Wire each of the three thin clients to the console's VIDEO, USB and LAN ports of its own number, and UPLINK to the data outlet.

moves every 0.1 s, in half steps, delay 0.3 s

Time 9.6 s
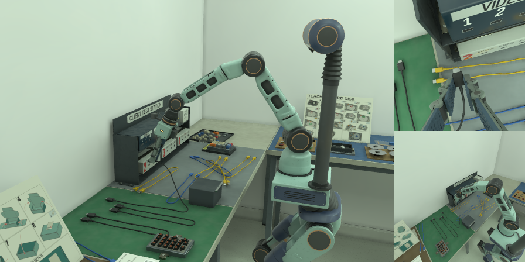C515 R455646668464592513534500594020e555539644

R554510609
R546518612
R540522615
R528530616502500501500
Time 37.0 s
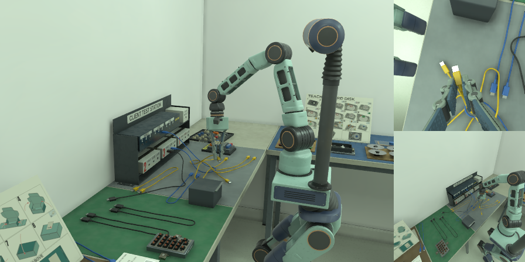C515 R525650690502597477400499491013e585530668

R471490577496564503500
R469496577496566503500
R467502577496566503500
R466508575495564504500
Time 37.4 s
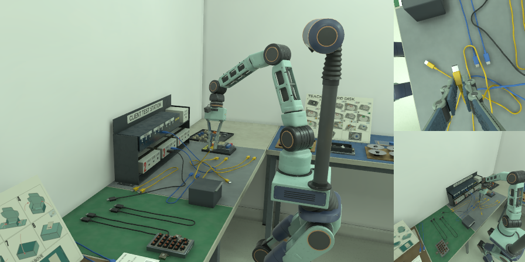C515 R520643707490596474407500538013e585532673

R466512575497564505500
R464516574500562504500
R460520574500562504500
R456524572499564506500
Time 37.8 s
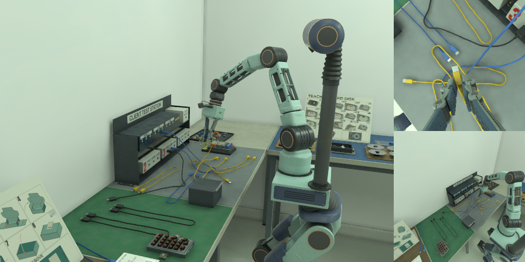C515 R513644723476595479436501577013e582536680

R453528573499564506500
R446532573502564505500
R437536573502564505500
R431540568503558506500e437538508
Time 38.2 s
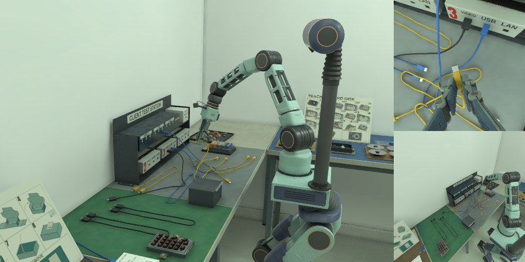C515 R504649740466594491478501598013e578540686

R432538557503548506500
R444530539503532504500
R462520521502516501500
R480508508502506501500
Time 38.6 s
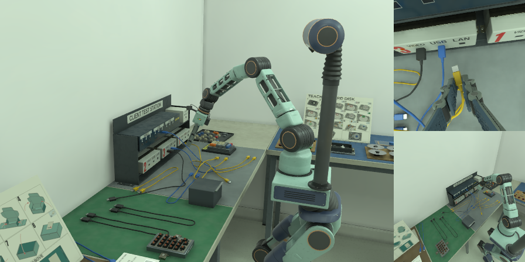C515 R491657755462592508523501597013e567547689

hold
hold
hold
hold
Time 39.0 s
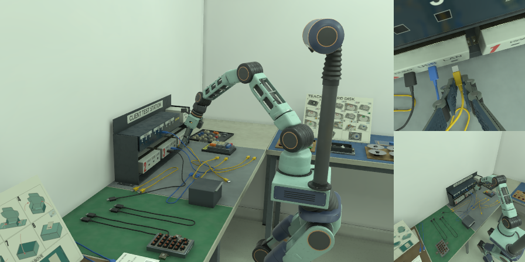C515 R483660759462592513534501594013e559553690

R496502503501500498500
R491502504501502498500
R488502505
R491500504
R491500504
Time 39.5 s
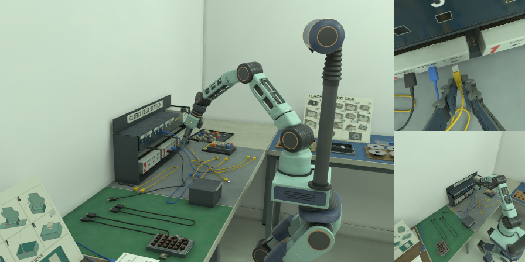C515 R483660759463592513534500594013e559553690

R489498503
R487500503
R487498504
R484496505
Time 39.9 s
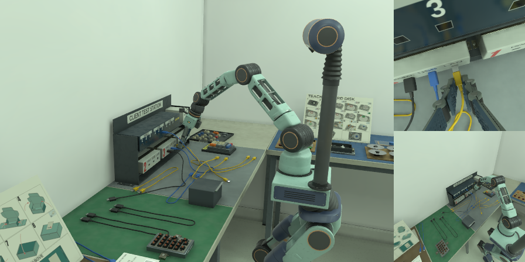C515 R481660760463592514535500594013e557555691

R486496506
R484496505
R481494506
R478494507
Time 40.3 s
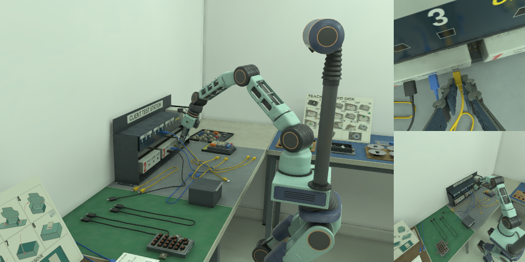C515 R479661761464592513535500594013e555557691

R476494508
hold
hold
R492498503
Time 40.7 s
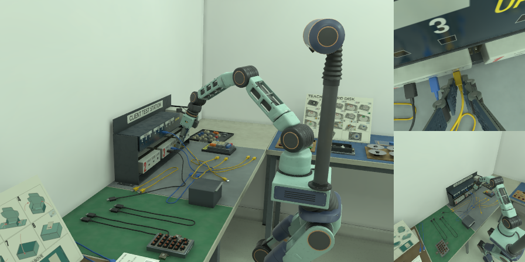C515 R478661761465593513535500594013e554558691

R503500499
R504500497
hold
hold
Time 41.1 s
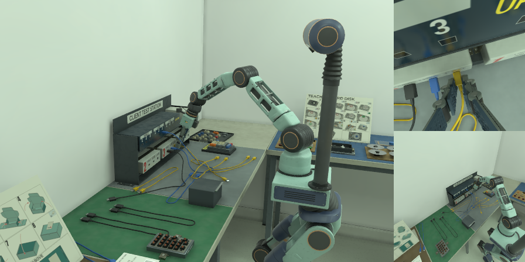C515 R478661761464592513535500594013e554558692

R503498499498500499510
hold
hold
R501500498
R501500498
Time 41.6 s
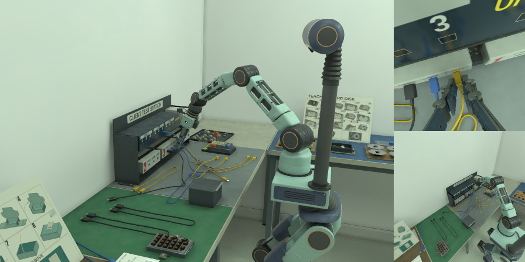C515 R478661761463592514535500594013e555557691

R508488497
R517476493500498500500
R529466488500492500500
R538464479500486500500
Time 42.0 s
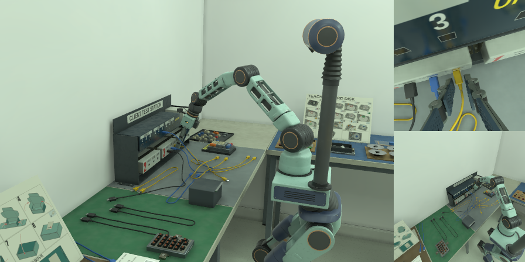C515 R479661761463592513535500594023e555557691

R550462465500470500500
R558464453500454500500
R562470445498442499500
R559480438498438499500
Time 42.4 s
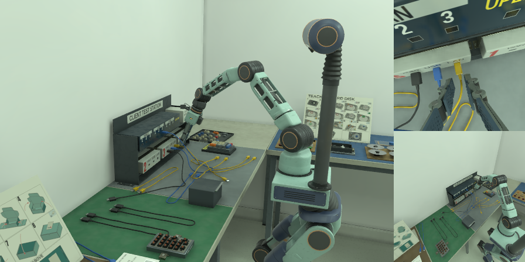C515 R484654758462592512530500595023e561551689

R554490435499436497500
R549496435499436497500
R546502438498436499500
R545506440498436499500
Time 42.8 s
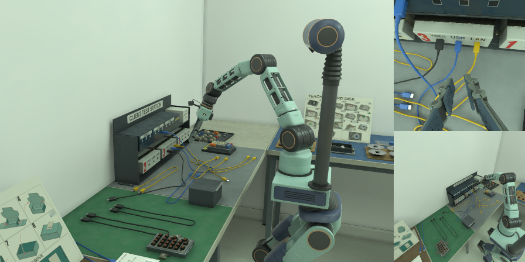C515 R497648747461592497491499600023e574543688

R543508439498436499500
R540510440498438499500
R540514440499436497500
R538514441501436498500
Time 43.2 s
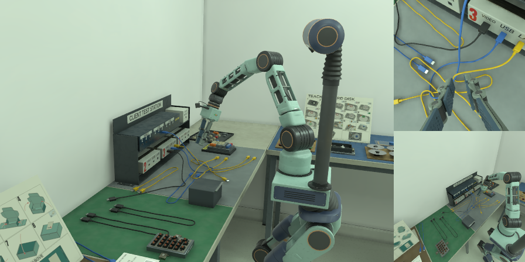C515 R507648733467592480446499584023e580541688

R538516441500438500500
R538518439498438499500
R537520438498438499500
R536522435500438500500
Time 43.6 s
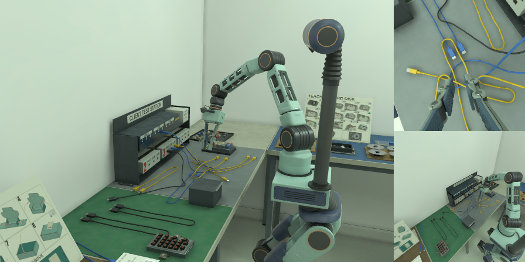C515 R515650720481593468414500551023e582540688

R539524433500436500500
R539526430501438498500
R539532430501442498500
R538536432500448500500
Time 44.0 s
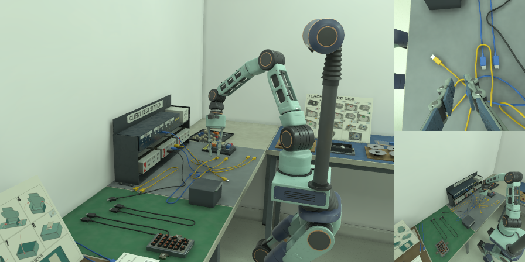C515 R524655706497593462400499506023e582539687

R528532447498462499500
R517522468500480500500
R507512486500492500500
hold
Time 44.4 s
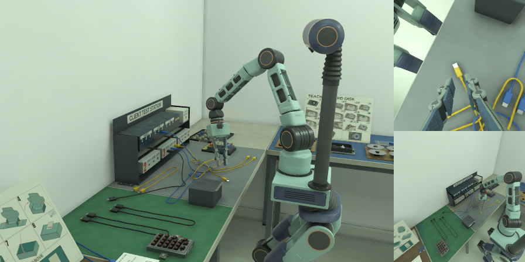C515 R532662691514593465407500462023e580538683

hold
R496510503500500500500
R495522504500498500500
R494534508498496499500
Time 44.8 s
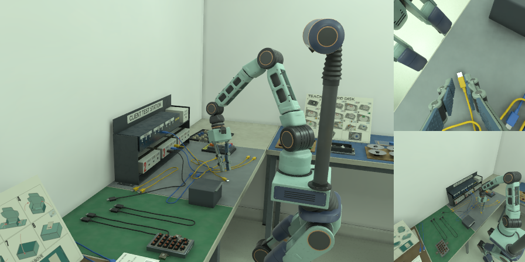C515 R534665687517593467411500454023e579538683

R494538508500494500500
R495534506e477516513
R497526501500498500500
R499520502
